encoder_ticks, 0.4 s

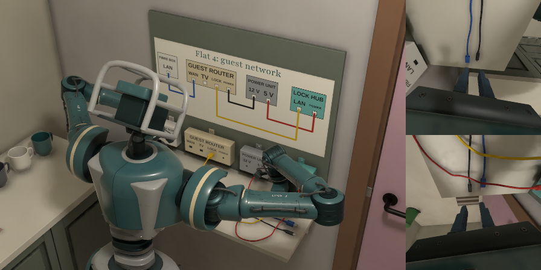R joints 109 73 -114 131 -102 96 -44, 346 -348 109, 5 -32 -95, 98 19 -1, 27. L joints 111 52 -115 128 -93 92 -26, 361 256 114, 5 31 -95, -99 16 0, 22. Torso joints 447. Base. Camera -884 -794 1284, 70 44 -56, 52 -85 -2
3289,2875,754,3534,890,3142,1548,27,3312,2641,739,3502,995,3097,1753,22,447,0,0,2048

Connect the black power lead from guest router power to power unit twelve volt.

3210,2851,723,3504,843,3092,1678,27,3242,2662,688,3486,917,3052,1818,22,448,0,0,2048
